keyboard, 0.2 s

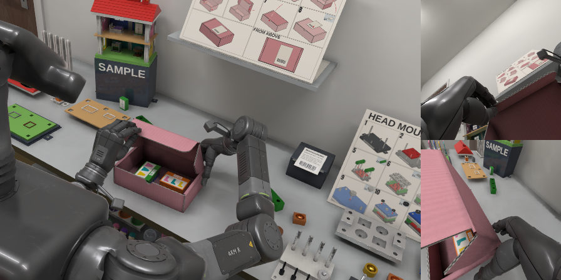R 59 728 869, -35 90 -25, -31 14 94, 96, tips 15 -10 124, 20 104 125, 4 103 126, -13 104 121, -28 102 104. L -121 603 851, 49 6 87, -2 100 -6, 0, tips 15 -40 124, 20 -53 125, 4 -53 126, -12 -54 121, -27 -49 109. Base. Camera 793, 7 58 81, 99 -13 0

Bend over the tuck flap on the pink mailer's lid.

L> d2 f10 w3 i8 l3
